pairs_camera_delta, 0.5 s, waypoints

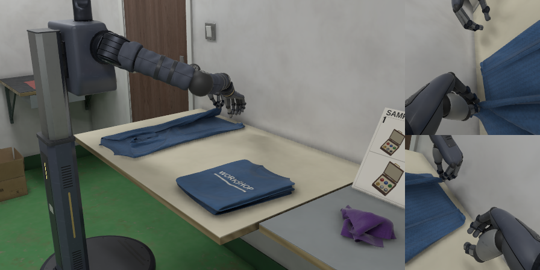R 140 -101 2090, 9 90 43, 49 -42 77, 18, tips 15 30 124, 21 63 125, 4 63 125, -13 64 122, -27 65 109. L 83 -149 2312, 27 84 48, -81 -7 58, 0, tips 15 -37 126, 21 -51 126, 4 -51 126, -13 -47 122, -28 -49 110. Base. Camera 1489, -2 -95 -32

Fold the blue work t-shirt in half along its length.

R: position x=+0 y=+0 z=+0 grip=+1 thumb thumb_x=+0 thumb_y=+0 thumb_z=+0 index index_x=+0 index_y=+0 index_z=+0 middle middle_x=+0 middle_y=+0 middle_z=+0 ring ring_x=+0 ring_y=+0 ring_z=+0 little little_x=-1 little_y=+0 little_z=+0 | L: position x=+7 y=+7 z=-13 rotation rx=+0.5 ry=-0.8 rz=-2.4 thumb thumb_x=+2 thumb_y=-25 thumb_z=-10 index index_x=-1 index_y=+13 index_z=-5 middle middle_x=+1 middle_y=+6 middle_z=-3 ring ring_x=+0 ring_y=-1 ring_z=+0 little little_x=+0 little_y=+0 little_z=+0 | base forward=+0 left=+0 turn_left=+0.0
